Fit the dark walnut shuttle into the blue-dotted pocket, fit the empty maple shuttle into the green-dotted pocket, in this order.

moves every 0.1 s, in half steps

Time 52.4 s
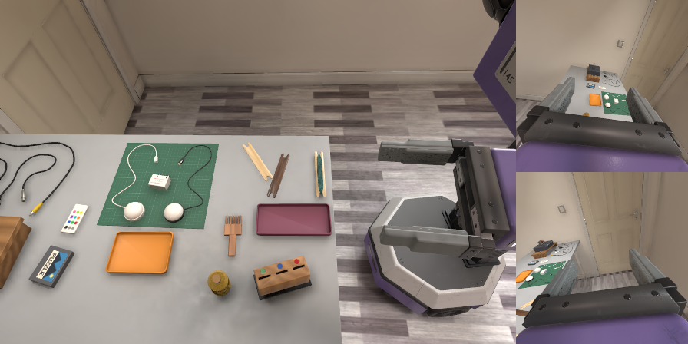C555 R541608499401507511511499599094e599548431 L526579295402507517517496598094e646607245

hold
L495518501499498497500
L485544505500498493500
L475582511500492484500
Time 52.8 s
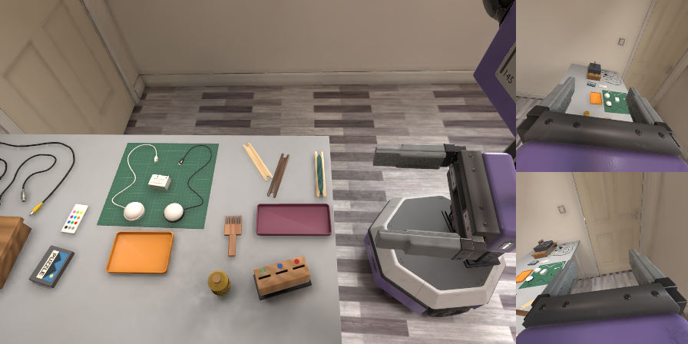C555 R541608499401507511511499599094e599548431 L525583295402509516516496599094e646606245

L467614513500488472494
L462634517499482462500
L462644517500480456495
L463646520500480456500
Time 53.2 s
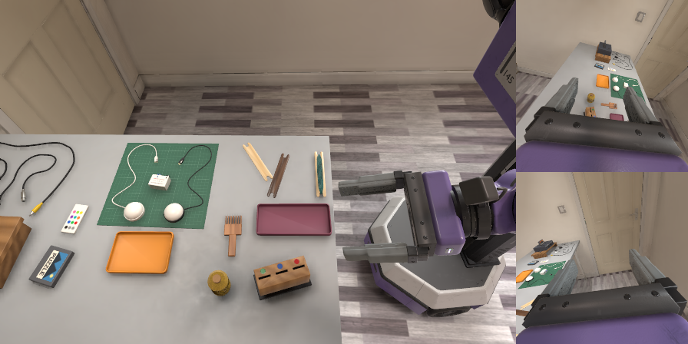C555 R541608499401507511511499599094e599548431 L518605298405530507505494600083e640599246

L465648521500480456495
L466646519499480455500
L464646518499480455496
L465644516499480455500
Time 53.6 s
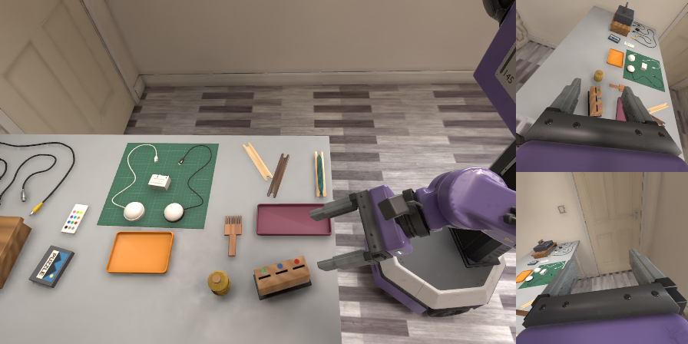C555 R541608499401507511511499599094e599548431 L512631301416554496492494599074e626588251

L464644514500480456500
L462644510500480456500
L459642506500480456500
L461628503501484463500
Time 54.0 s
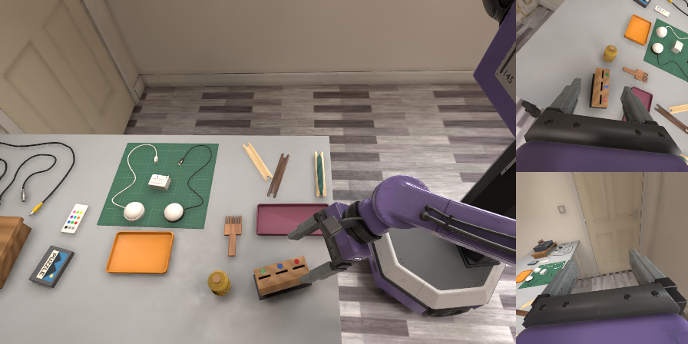C555 R541608499401507511511499599094e599548431 L505655302434574487479498598074e607585262

L463606499501488475497
L472576497500494488497
L481546496500498496497
L490522497
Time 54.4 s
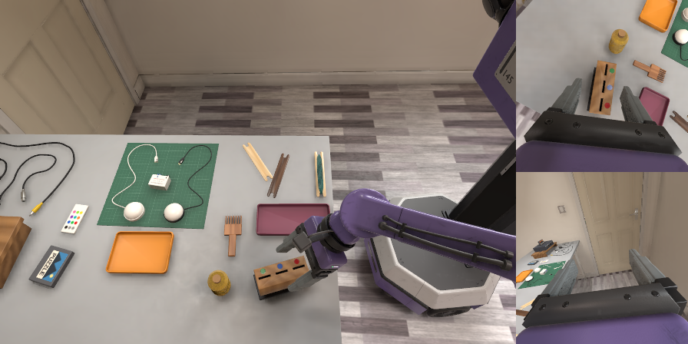C555 R541608499401507511511499599094e599548431 L500668302441579484475500597071e597589269

hold
hold
hold
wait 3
L488512500
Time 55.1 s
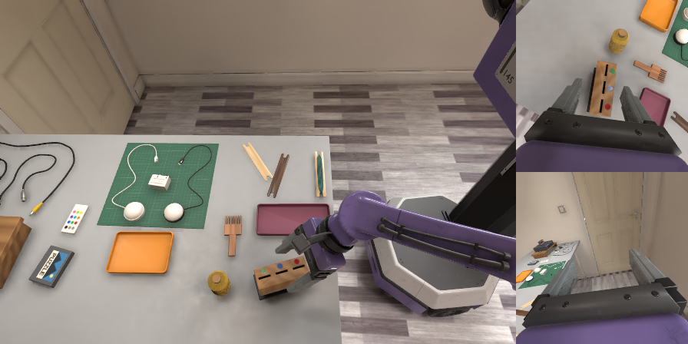C555 R541608499401507511511499599094e599548431 L500669302440579485475500597071e596590269

L475526499
L463554499
L460572497
L469570498
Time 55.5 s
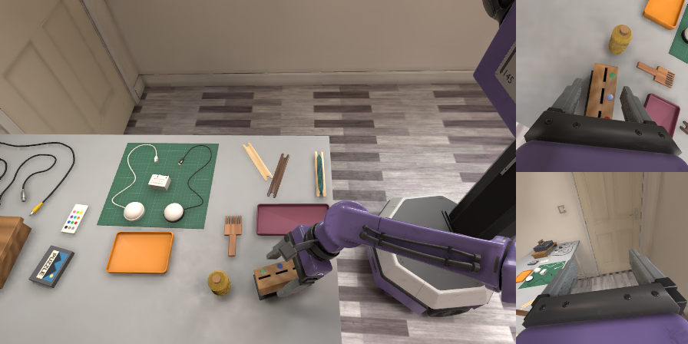C555 R541608499401507511511499599094e599548431 L494678302441579485475500597071e592594273

L480550498
L491526499
L498510499
hold
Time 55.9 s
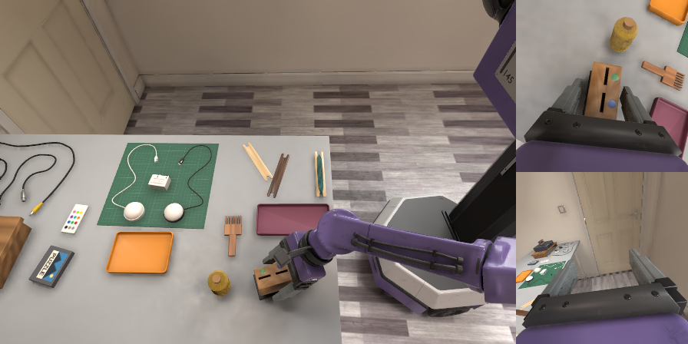C555 R541608499401507511511499599094e599548431 L492683301440579485475500597071e589598275

L500500500500500500460
L500500500500500500460
L500500500500500500460
L500500500500500500490
L500500500500500500490
L500500500500500500490
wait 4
L502496501500504500500
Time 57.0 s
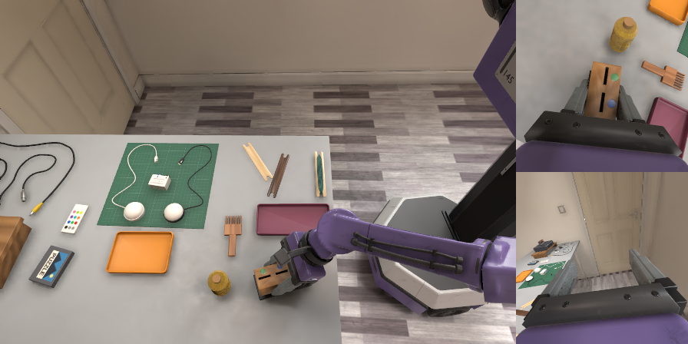C555 R541608499401507511511499599094e599548431 L492683301441579484475500597049e589598275

L506494501500508500500
L513490505500520500500
L524488507499530502500
L531488511500536500500
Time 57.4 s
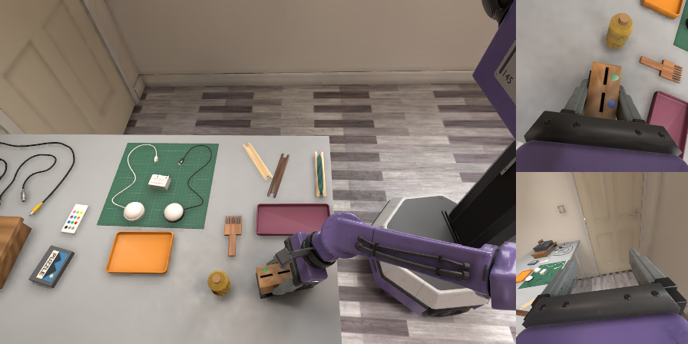C555 R540608499401507511511499599094e599548431 L494682302439579490484500599049e591598272

L535492511500538500500
L529494510500532500500
L524496507502526501500
L518496506500520500500
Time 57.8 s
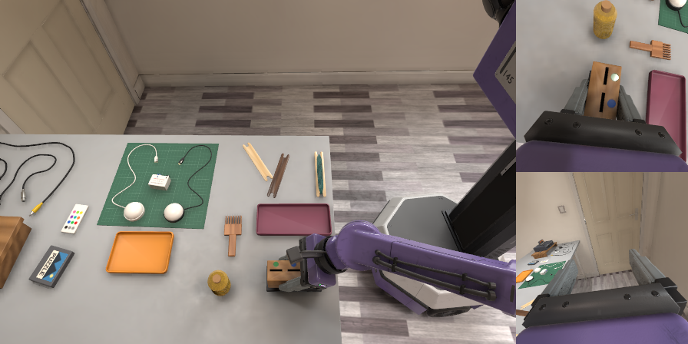C555 R541608499401507511511499599094e599548431 L499682304438579502504500600049e596597267

L514498504500516500500
L510500503500512500500
L508502502500508500500
hold
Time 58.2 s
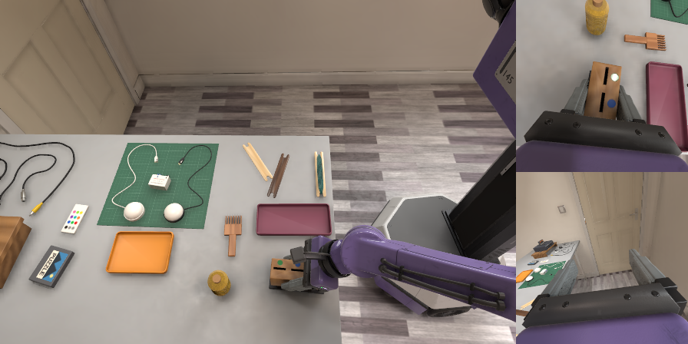C555 R541608499401507511511499599094e599548431 L501683304439579507512500599049e598597265

L503502502500502500518
hold
hold
hold
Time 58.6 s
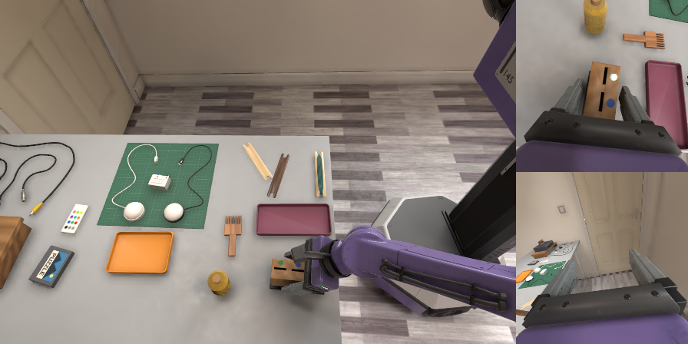C555 R541608499401507511511499599094e599548431 L501683304439579508513500599067e598597265

hold
hold
L500500500
hold
hold
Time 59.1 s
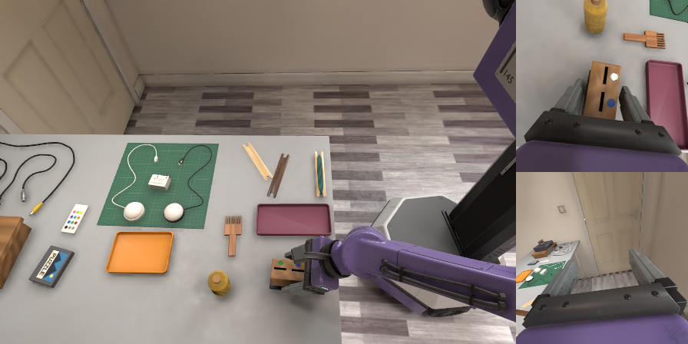C555 R541608499401507511511499599094e599548431 L501683304439579508513500599067e598597265

L503472499
L503442499
L503404502
L501384510500502500514
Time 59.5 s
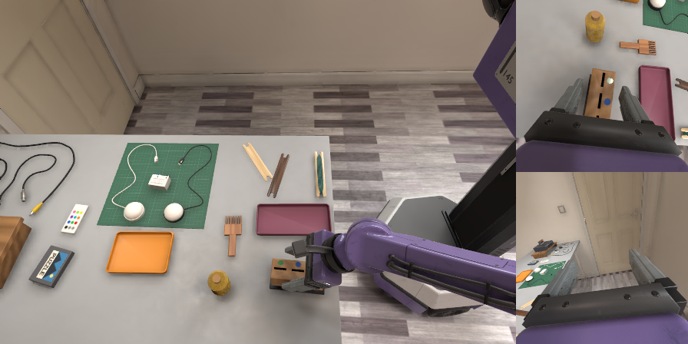C555 R541608499401507511511499599094e599548431 L501672304439579508513500599067e600593264

L493382535500506500500
L486400564500512500518
L479440599500516500500
L477482619500514500504
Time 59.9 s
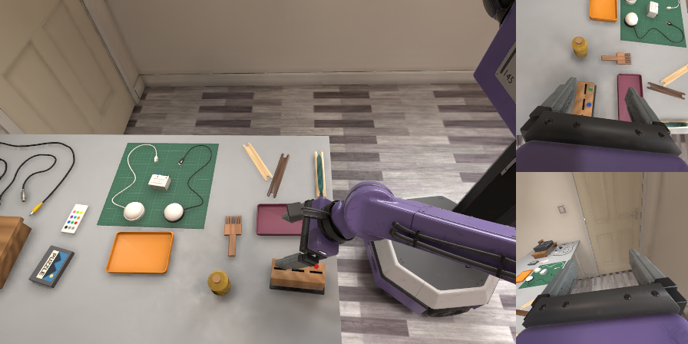C555 R541608499401507511511499599094e599548431 L499657316439578512520500598094e601586266

L479516631500512500500
L484532634500510500500
L487542634500510500500
L489546633500510500500
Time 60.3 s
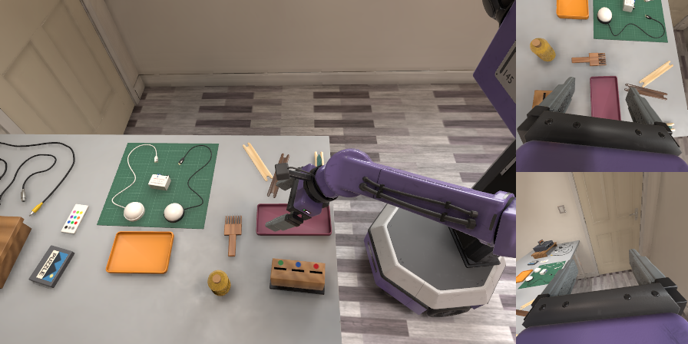C555 R541608499401507511511499599094e599548431 L496662338441579515526500597094e590587279

L489548633500510500500
L492550632500508500500
L493552630502508501500
L495552627
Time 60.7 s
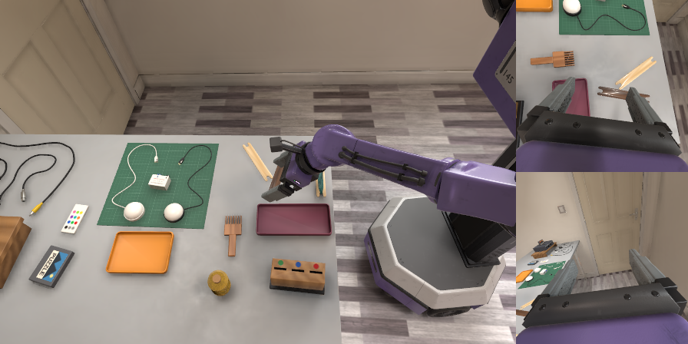C555 R541608500401507511511499599094e599548431 L494671361442579518530500595094e580592294

L495546611
L497538591
L499526562
L499516537
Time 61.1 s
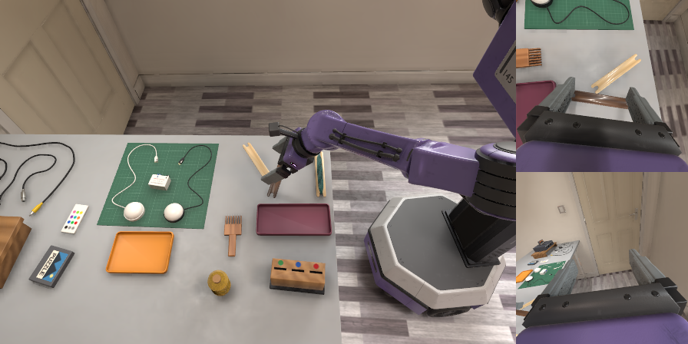C555 R541608500401507511511499599094e599548431 L493677376442579519531500595094e576598308

hold
L500504504
hold
hold
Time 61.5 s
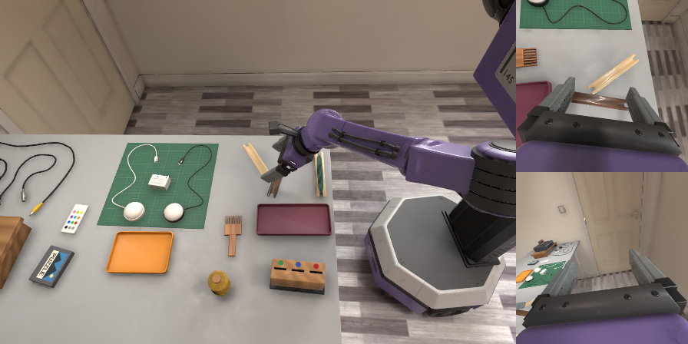C555 R541608499401507511511499599094e599548431 L493678377441579519531500595094e575599309

hold
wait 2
L495512501
L491526504
L488538505498502499500
